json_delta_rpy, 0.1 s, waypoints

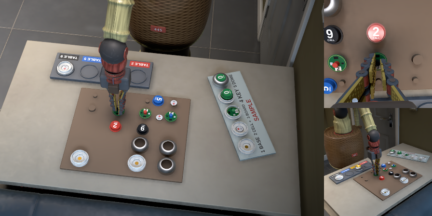R 625 -59 43, 0 0 -100, 6 -100 0, 9. Base. Camera 1612 243 1426, -59 -9 -80, -18 98 2

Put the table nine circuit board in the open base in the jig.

{"arm": {"position": {"x": -2.1, "y": -4.5, "z": 22.0}, "rotation": {"roll": 0.0, "pitch": 0.1, "yaw": -0.4}, "grip": 0.00}, "base": {"forward": 0.6, "left": 0.1, "turn_left": 0.0}}
